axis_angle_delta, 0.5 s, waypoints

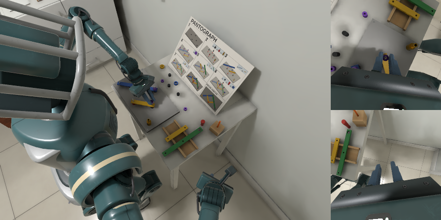R 346 -367 115, 46 21 -86, 42 -91 1, 27. L 351 104 69, 14 -48 -87, -97 -26 -1, 17. Base. Camera 119 -406 928, 26 43 -87, 82 -57 -4

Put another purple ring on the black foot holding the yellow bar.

left position: 0.0 0.0 -1.2; gripper: 1.3
base: 0.0 0.0 0.0
